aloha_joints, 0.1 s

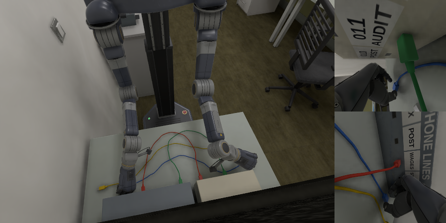R joints -2 21 0 70 -31 -46 -15, 615 -287 21, 17 -63 -75, 97 26 0, 14, tips 15 26 124, 15 67 125, 6 43 74, -10 40 66, -21 39 59. L joints -12 42 12 41 -62 -79 36, 579 317 21, -39 53 -75, -80 -60 0, 14, tips 15 -27 124, 15 -67 125, 6 -43 74, -10 -40 66, -21 -39 59. Torso joints 627. Base. Camera 739 -53 812, -53 4 -84, 17 98 -6
[-0.209, 0.733, 0.213, 0.708, -1.085, -1.374, 0.635, 0.14, 0.015, -0.027, 0.124, 0.015, -0.067, 0.125, 0.006, -0.043, 0.074, -0.010, -0.040, 0.066, -0.021, -0.039, 0.059, -0.029, 0.371, -0.008, 1.227, -0.544, -0.807, -0.258, 0.14, 0.015, 0.026, 0.124, 0.015, 0.067, 0.125, 0.006, 0.043, 0.074, -0.010, 0.040, 0.066, -0.021, 0.039, 0.059, 0.627, 0.000, 0.000, 0.000]

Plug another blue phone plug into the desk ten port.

[-0.207, 0.735, 0.211, 0.684, -1.087, -1.362, 0.655, 0.15, 0.015, -0.026, 0.125, 0.015, -0.067, 0.125, 0.006, -0.044, 0.074, -0.010, -0.040, 0.066, -0.021, -0.039, 0.059, -0.028, 0.368, -0.007, 1.207, -0.555, -0.786, -0.242, 0.07, 0.015, 0.032, 0.123, 0.016, 0.060, 0.123, 0.006, 0.043, 0.072, -0.010, 0.040, 0.065, -0.021, 0.039, 0.059, 0.627, 0.000, 0.000, 0.000]
